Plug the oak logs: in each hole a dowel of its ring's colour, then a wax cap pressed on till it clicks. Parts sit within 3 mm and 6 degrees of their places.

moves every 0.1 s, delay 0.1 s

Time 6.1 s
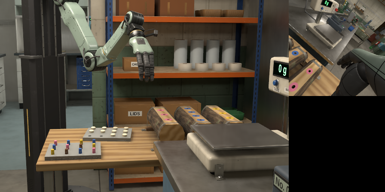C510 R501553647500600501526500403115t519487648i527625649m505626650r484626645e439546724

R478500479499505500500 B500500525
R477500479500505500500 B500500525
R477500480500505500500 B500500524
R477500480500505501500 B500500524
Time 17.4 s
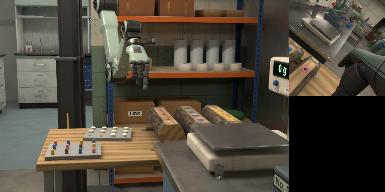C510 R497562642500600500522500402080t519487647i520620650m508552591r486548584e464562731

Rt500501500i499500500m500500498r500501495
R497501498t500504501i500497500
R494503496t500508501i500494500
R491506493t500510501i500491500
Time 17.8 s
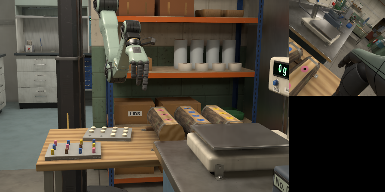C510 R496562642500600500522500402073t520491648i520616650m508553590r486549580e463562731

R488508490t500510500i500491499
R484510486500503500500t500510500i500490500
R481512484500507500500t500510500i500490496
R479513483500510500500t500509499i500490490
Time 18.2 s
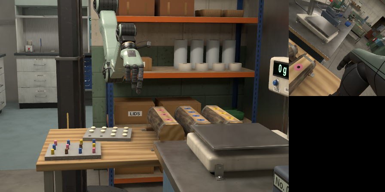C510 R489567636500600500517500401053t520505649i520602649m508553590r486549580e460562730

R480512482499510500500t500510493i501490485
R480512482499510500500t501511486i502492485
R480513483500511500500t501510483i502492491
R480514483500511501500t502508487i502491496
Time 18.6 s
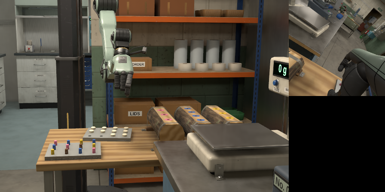C510 R480573628501600501501501400032t521520635i522589631m508553590r486549580e458561729

R479514483499510501500t501508493i501491499
R480514483499510500500t501509498i501495500
R481515483499510500500t499502501i500498500
R480515484499510501500t501507497i502490496m500500498r500500498
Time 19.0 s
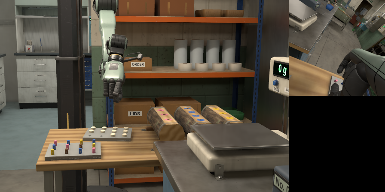C510 R471579620501600500485500401019t522529629i523581630m508552589r486549580e456560726

R481516484500510501500t500500499i500499500m499500500r501500500
R482517484500510500500t500503500m500500501r500500501
R482517485499510500500t500505499i500498499m501500500r500499500
R482519486499510500500t501515495i502486494m500500496r500500497
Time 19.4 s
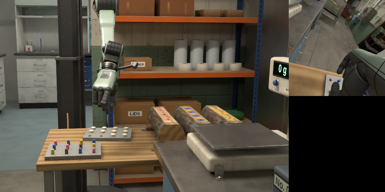C510 R462587613501600500470501405013t522533628i523578630m508552589r487548579e455558723

R483520486499510500500t500500501i500502501m500500501r500500501
R484521486500511501500t500495502m500500502r500500502
R485522487500511501500r500500502
R487524489499510500500i499503501
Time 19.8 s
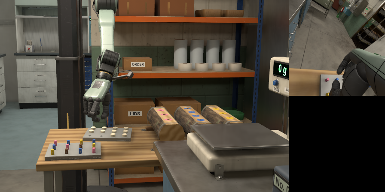C510 R455596607500600501455501411013t522534628i524579630m508552590r487548580e454556719

R489525491499510500500
R491526493499510501500
R493526494499509501500
R496524496500507500500
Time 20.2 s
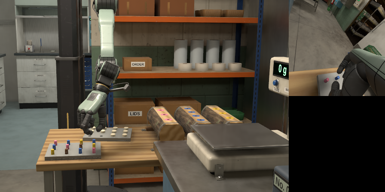C510 R451608603500600500442500418014t523533628i523580631m508552590r487548580e454553716

R498521498500504500500
R499515500499502500500
R500510500
hold
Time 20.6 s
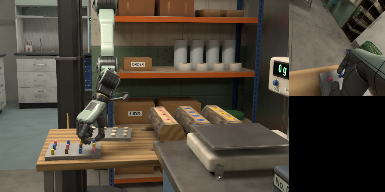C510 R450615603500600500439500421014t523533628i523580631m508552590r487548580e454552715

R501501500
hold
hold
R500504495
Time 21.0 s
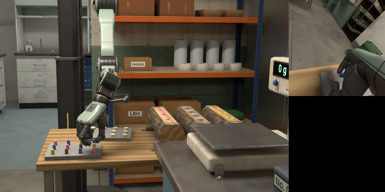C510 R450616603500600500439500421014t523533628i523580631m508552590r487548580e454552715

R501507491
hold
R500501499
hold
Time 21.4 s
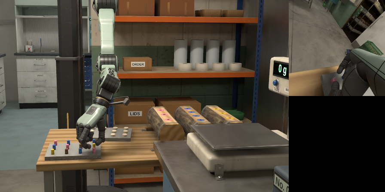C510 R450618600500600500439500421014t523533628i523580631m508552590r487548580e455550712

hold
R500500500
R500502499t499501500i500498500
R500508499t500505500i501495500
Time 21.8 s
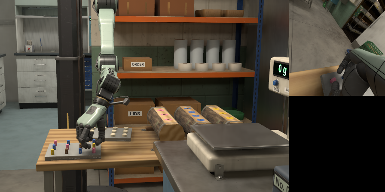C510 R450618600500600500439500421014t522533628i523579631m508552590r487548580e455550712

R500513500i501495500
R500514500i500495500
R500512500i501495500
R500507501t500501500i501495500
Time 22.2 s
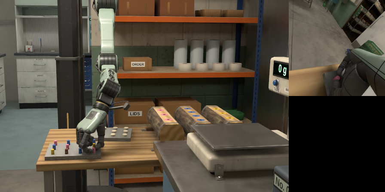C510 R450624600500600500439500421006t523538629i524573631m508552590r487548580e455549710

Rt500502500i501495500
Rt500503500i500495500
Rt500504500i500496500
Rt500500499i499500500
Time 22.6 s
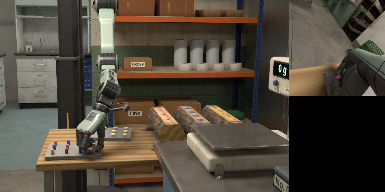C510 R450624600500600500439500421001t522540629i525567630m508552590r487548580e455549711

Rt500502498i500498499m500500498r500500498
Rt500503498m500499496r500500496
Rt500504499i500497499
R500500500m500500496r500500496
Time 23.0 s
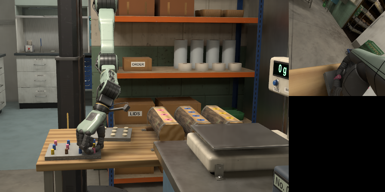C510 R450624600500600500439500421000t522540628i525567630m508552586r487548576e455549711

R500494500i501496499m500500496r500500497
R501485501m500500496r500500497
R503471503m500500496r500501497
R507462507500499500500
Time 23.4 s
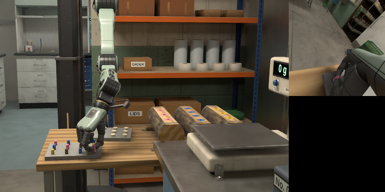C510 R451617601501600500439500421000t522540628i525567631m508552581r487549572e455551713

R512461514500495501500m500501497r500501498
R516466520501492500500
R521470526501490500500t501504499r500501498
R526473532501489500500
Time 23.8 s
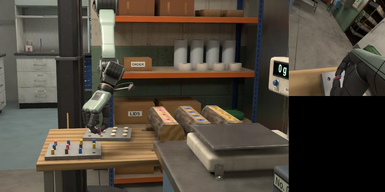C510 R458602609500600499448500415001t522540629i525567631m508553578r487550570e456557722

R530477536501488500500
R533481539501488500500
R533485540501488500500
R534489541501488500500
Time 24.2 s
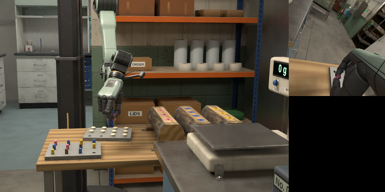C510 R472593626500600499464499407000t522540629i525567631m508553578r487550569e458564735

R535491541501488500500
R534493541501488500500
R534494542501487499500
R535496542501487499500
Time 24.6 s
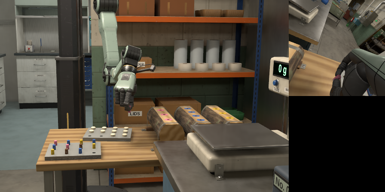C510 R487590644500600499482499402000t522540629i525567631m508553578r487550569e459569747

R535497542501488500500
R535498542501488500500
R535499541501488500500
R535500542501488500500
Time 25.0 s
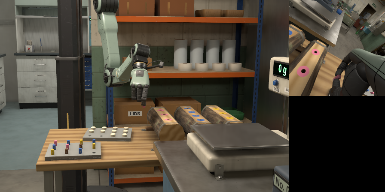C510 R502589662499600499500499400000t522540629i525567631m508553578r487550569e459572758

R534502541501490499500
R533505540501493499500
R528510533501496500500
R518515521
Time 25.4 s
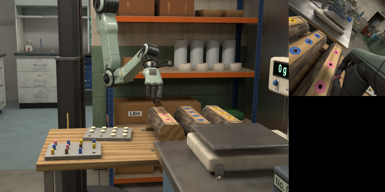C510 R516591679499600499511499401000t522540629i525567631m508553578r487550569e458573766

R509513510501499499500
R503507503
hold
hold
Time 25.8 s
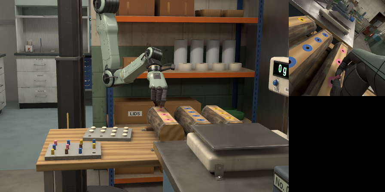C510 R519594682500600500512500401000t522540629i525567631m508553578r487550569e457573767

hold
R499503501498500500500
R499505501495500499500
R499505501
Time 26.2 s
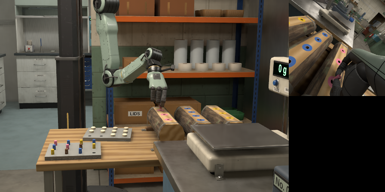C510 R518596682500600497512497401000t522540629i525567631m508553578r487550569e455574769

R499505501
R500506500
R501506500
R500507500
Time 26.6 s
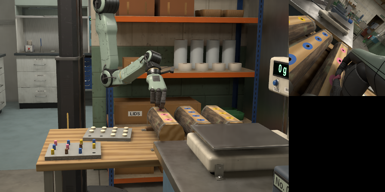C510 R518598682501600496512496401000t522540629i525567631m508553578r487550569e454574771

R500506501
R500504501
R500501500
hold
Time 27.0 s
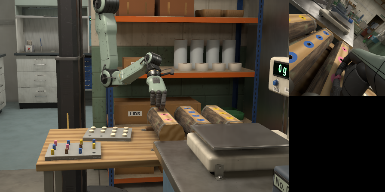C510 R518600682501600496512496401000t523540629i525567631m508553578r487550569e453574771

hold
R500501500t500502499i500498499
Rt500501500i500499500
R500502500t500499500i500501500
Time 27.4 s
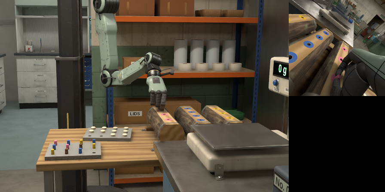C510 R518600682501600496512496401001t522540629i525567631m508553578r487550569e453574771

hold
Rt500498500i500502500
hold
R500500500t500494500i499506500m500500501r500500501
R500497500t500490501i498513500m500499505r500499505
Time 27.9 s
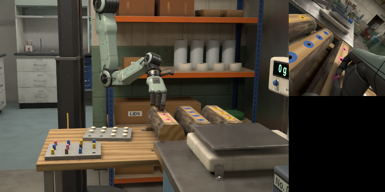C510 R518600682501600496512496401004t522538628i525570630m508553578r487550569e453574771

R499489500t500488503i498513500m500500507r500499507
R496480498t500496500i499506500m499500507r500499507
R483476491500502500500t500502499m499500506r500499505
R469476483500504500500t500505499i500498500r500499503
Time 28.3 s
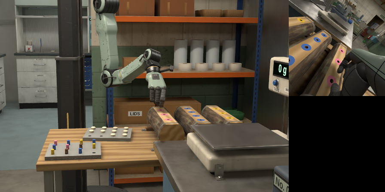C510 R515592680501600496511496401018t522530629i523581630m508552587r487549578e454574769

R459485478500507500500t500503500m500500502
R453494475501509500500r500500501
R452499474501510501500
R452500474500510501500m500500501
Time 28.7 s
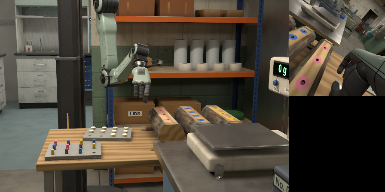C510 R495588670501600497498497400014t522533629i523580630m508552589r487548579e453574767

R452501475500510501500
R452502475500510500500
R452502474500510501500
R452502474500510501500
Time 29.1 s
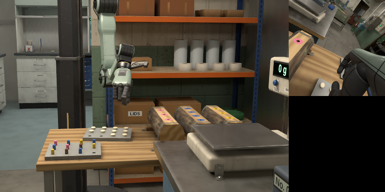C510 R474589658501600498483498401014t522533629i523580630m508552590r487548580e451573763

R453504475500510501500
R452505474500510501500
R452505474500510501500
R453506474500510501500
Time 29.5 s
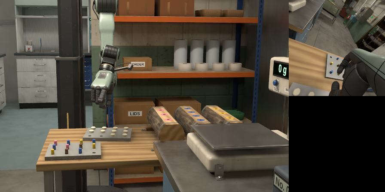C510 R452591647500600499469499405014t522533629i523580630m508552590r487548580e449572755

R453508475500510500500
R453509475500510500500
R453511475500510501500
R454514475500510501500
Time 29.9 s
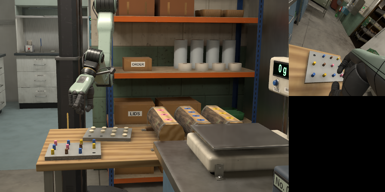C510 R431595636501600500455500411014t522533629i523580630m508552590r487548580e445569746

R455518476500510501500
R457522477500510501500
R463529479500510501500
R470534483499508501500
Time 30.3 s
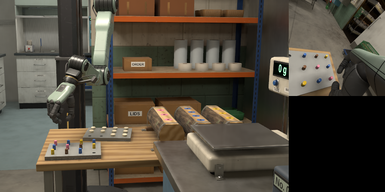C510 R412605627501600501442501418014t522533629i523580630m508552590r487548580e440565736

R482532490499504501500
R492525496
R499514499
R501505500
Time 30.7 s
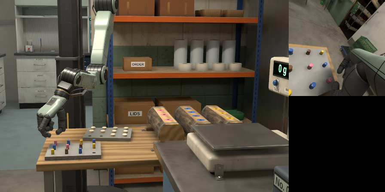C510 R407615624500600501439501421014t522533629i523580630m508552590r487548580e438564734

hold
hold
R503511497t500502500i500498500
R505521496t500505500i501495500
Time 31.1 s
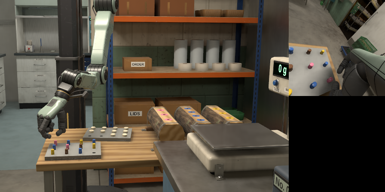C510 R407617623500600500439500421013t522533629i523579630m508552590r487548580e438564734

R504519497
R501512498i501495500
R500505500i500495500
Rt500501500i500495500
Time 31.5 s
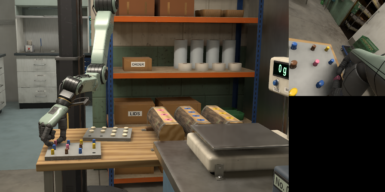C510 R408623622500600501439500421005t522538629i524573630m508552590r487548580e439564734

Rt500502500i500495500
R500500500t500503500i501495500
Rt500504500i501495500
Rt500500499i500499500
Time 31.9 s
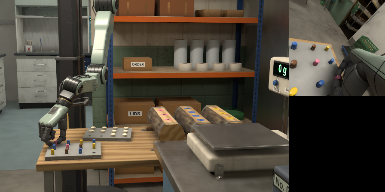C510 R408623622500600500439500421001t522540629i525568631m508552590r487548580e439564734

Rt500502498i500498498m500500499r500500499
Rt500503498i500497498m500500496r500500496
R500499500
R500493500t501504499i501497499m500500496r500500496
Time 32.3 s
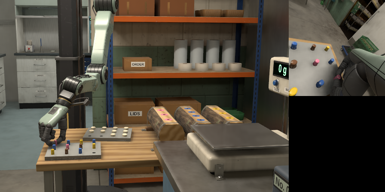C510 R408623622500600500439500421000t522540628i525567630m508552586r487548576e439564734

R501484500m500500496r500500497
R505472502i501496499m500500496r500500497
R511462504m500500496r500501497
R522460507500498500500
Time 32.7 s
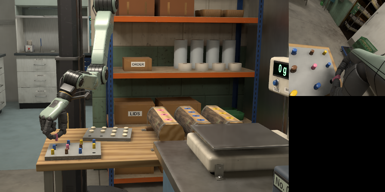C510 R410612623500600500439500421000t523541628i525567631m508552581r487549572e439564735

R532463511501494500500m500501497r500501498
R540469514501493500500
R545474515501493500500m500501498r500501498
R548480516501493500500
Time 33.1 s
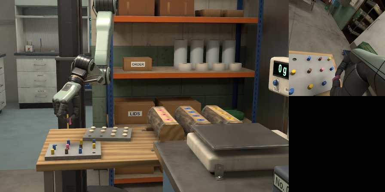C510 R427597629499600500447499415000t523541629i525567631m508553578r487550570e444567739

R550484516501492500500
R551487517501492499500
R551490517501493499500
R551492517500493499500
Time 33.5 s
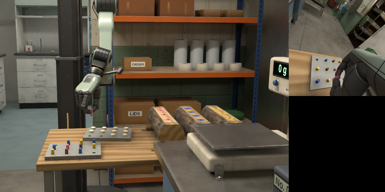C510 R449591636499600500456500410001t523541629i525567631m508554578r487551569e450568743

R552494517500492499500
R552495517501492500500
R552495517501493500500
R551497517501493499500
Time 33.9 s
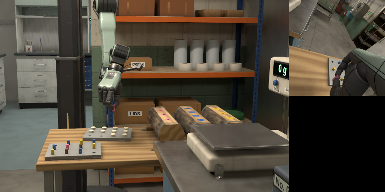C510 R472589643499600500467499406001t523541629i525567631m508554578r487551569e456569747

R551498517501492499500
R551499517500492499500
R552499517500493499500
R551500518501493499500
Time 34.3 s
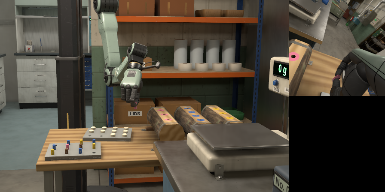C510 R495588650499600500477499403001t523541629i525567631m508554578r487551569e462569749

R551500517501493500500
R550503516500495500500
R546507515500497499500
R532513511
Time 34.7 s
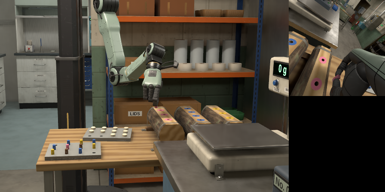C510 R517590658499600500485500401001t523541629i525567631m508554578r487551569e469568750

R518515506
R507510502
R501503500
hold
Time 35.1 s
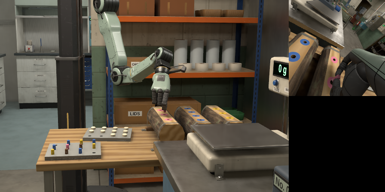C510 R521594659500600500485500401001t523541629i525567631m508554578r487551569e470568751

hold
R499503502496500501500
R499506502494500501500
R499506502496500501500
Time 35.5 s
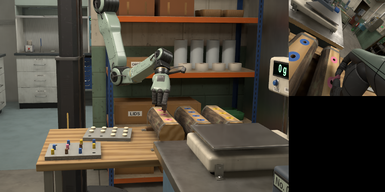C510 R521595659499600496485495401001t523541629i525567631m508554578r487551569e468569753

R500505501498500500500
R500506500
R500506500
R500506500
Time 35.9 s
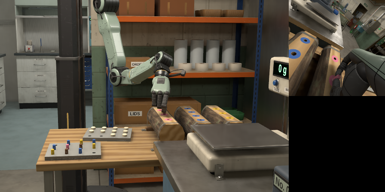C510 R521598660499600494485494401001t523541629i525567631m508554578r487551569e467570755

R500506500
R500504500
hold
hold
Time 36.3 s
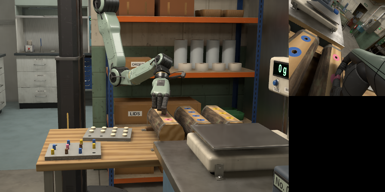C510 R521599660499600494485494401001t523541629i525567631m508554578r487551569e467570755

Rt501502500i500497498
R500501500t500501500i500499499
Rt500500499i500501500
Rt500500499
